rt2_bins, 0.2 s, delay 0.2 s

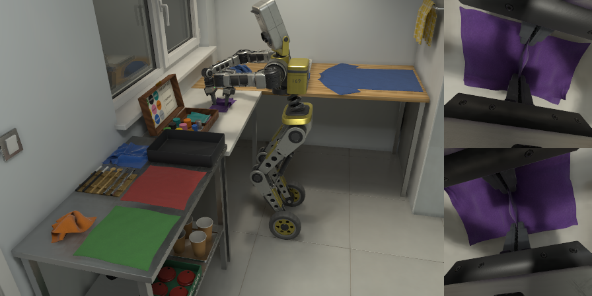R 479 -114 17, -18 0 -98, 0 100 0, 3. L 398 -114 18, 17 0 -98, 0 -100 0, 3. Base. Camera -233 2149 959, 25 -84 -48, -96 -26 -5

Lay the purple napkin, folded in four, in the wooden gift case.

0 129 129 138 128 128 128 243 128 129 138 128 128 128 249 128 128 128
